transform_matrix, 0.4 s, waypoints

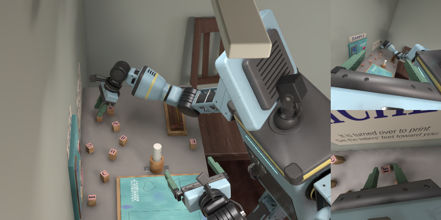R 410 -730 58, 45 -7 -89, -18 -98 -1, 41. L 444 65 528, -8 -98 -18, -99 7 8, 110. Base. Camera 937 822 1550, -35 -65 -67, -90 44 4
right matrix: 0.874 -0.182 0.450 0.410 -0.167 -0.983 -0.073 -0.730 0.456 -0.011 -0.890 0.058; gripper: 0.041
left matrix: 0.068 -0.994 -0.084 0.444 -0.188 0.070 -0.980 0.065 0.980 0.082 -0.183 0.528; gripper: 0.110
base: 0.000 0.000 0.000

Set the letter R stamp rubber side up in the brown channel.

right matrix: 0.875 -0.182 0.449 0.416 -0.167 -0.983 -0.073 -0.729 0.455 -0.011 -0.890 0.036; gripper: 0.038
